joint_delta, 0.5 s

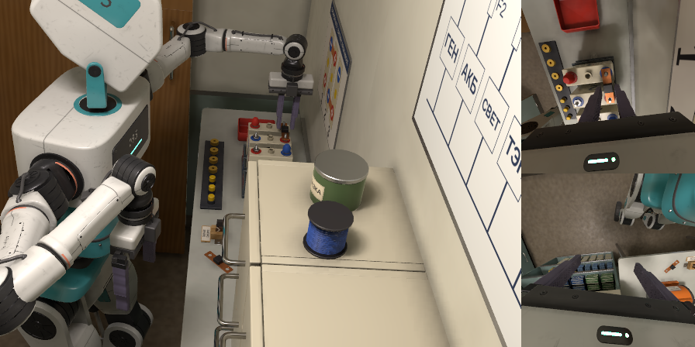R joints 113 74 -80 139 -61 105 -110, 261 -269 288, 0 0 -100, 0 100 0, 128. L joints 102 82 -98 81 91 -94 -77, 408 577 189, 0 0 -100, 96 27 0, 30. Torso joints 391. Base. Camera 626 -1148 1253, -13 80 -59, 97 22 9

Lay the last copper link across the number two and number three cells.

L505501547699523454784506
